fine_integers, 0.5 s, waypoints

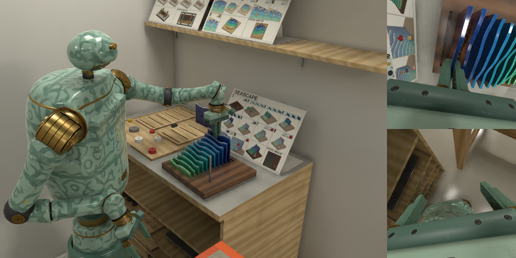R 249 -142 774, 49 -1 -87, -1 -100 0, 110. L 470 344 1009, 4 -3 -100, -69 -72 0, 6. Base. Camera 578 -1115 1707, -13 90 -41, 99 15 1
24887,-14203,77376,30314,-109,7982,11000,47047,34362,100940,28975,-11710,767,573,0,0,0

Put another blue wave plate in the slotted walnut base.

24874,-14198,77380,30306,-107,7985,11000,47638,34217,99998,28795,-11696,-107,42,9,-8,1
